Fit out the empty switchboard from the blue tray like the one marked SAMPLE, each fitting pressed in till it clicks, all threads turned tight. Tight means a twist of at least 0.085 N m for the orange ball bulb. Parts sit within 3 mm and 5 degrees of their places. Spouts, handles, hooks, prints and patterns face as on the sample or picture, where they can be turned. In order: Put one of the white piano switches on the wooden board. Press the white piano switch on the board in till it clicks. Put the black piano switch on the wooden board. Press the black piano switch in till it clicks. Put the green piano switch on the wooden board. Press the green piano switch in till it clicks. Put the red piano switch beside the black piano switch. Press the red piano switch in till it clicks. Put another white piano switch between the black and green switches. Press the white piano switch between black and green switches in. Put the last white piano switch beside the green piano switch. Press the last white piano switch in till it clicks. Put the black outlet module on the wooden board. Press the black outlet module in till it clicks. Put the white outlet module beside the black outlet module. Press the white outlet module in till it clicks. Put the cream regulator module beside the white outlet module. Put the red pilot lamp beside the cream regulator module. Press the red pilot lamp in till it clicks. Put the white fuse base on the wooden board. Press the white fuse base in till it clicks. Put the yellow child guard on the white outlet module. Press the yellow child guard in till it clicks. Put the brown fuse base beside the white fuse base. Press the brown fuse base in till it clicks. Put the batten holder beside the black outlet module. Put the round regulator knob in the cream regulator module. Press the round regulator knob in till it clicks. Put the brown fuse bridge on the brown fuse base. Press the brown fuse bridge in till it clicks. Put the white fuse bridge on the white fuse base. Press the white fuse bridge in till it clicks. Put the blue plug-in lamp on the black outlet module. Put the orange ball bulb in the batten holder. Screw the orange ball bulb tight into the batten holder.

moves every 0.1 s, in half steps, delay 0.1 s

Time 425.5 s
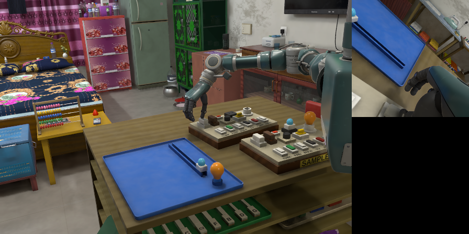C519 R514609558498600501412499452034t515522624i524571625m507571626r490540564l478539559e607555537

hold
hold
hold
R501550497t499499502
R501524497
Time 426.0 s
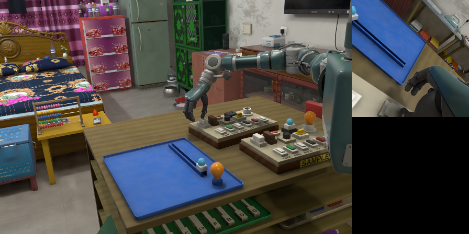C519 R515610559499600502412500453032t516523623i524571625m506571625r490540566l478539559e606555537

R501480496t498499502
R499454485497492503500t499491502i500507500m500507500
R500444470498478505500t499491501
R502460446499466504500t500494500
R501476432501462502500
